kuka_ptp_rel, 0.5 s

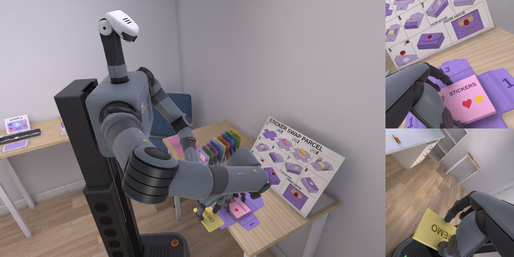R joints 70 86 -93 107 -70 98 8, 334 -297 217, -12 17 -98, -94 -34 5, 24, tips 16 18 124, 26 71 124, 6 44 66, -13 42 58. L joints 36 8 -83 79 -1 -87 128, 473 -90 16, 11 -17 -98, -81 -58 1, 50, tips 17 -1 123, 27 -90 125, 6 -45 63, -14 -43 57. Torso joints 766. Base. Camera 299 -827 852, 0 86 -50, 100 -3 -5

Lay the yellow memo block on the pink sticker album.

R: PTP_REL {A1 0.03, A2 0.09, A3 0.01, A4 0.23, A5 0.00, A6 -0.03, A7 0.17}
R: GRIP(8.8)
L: PTP_REL {A1 -0.06, A2 0.07, A3 -0.02, A4 0.22, A5 -0.09, A6 -0.12, A7 0.05}
L: GRIP(67.9)
L: SET_thumb({thumb_x -3.3, thumb_y 26.8, thumb_z -1.4})
L: SET_index({index_x 3.4, index_y -27.4, index_z -1.0})
L: SET_middle({middle_x 0.0, middle_y 1.8, middle_z 10.4})
L: SET_ring({ring_x 0.1, ring_y 2.0, ring_z 7.9})
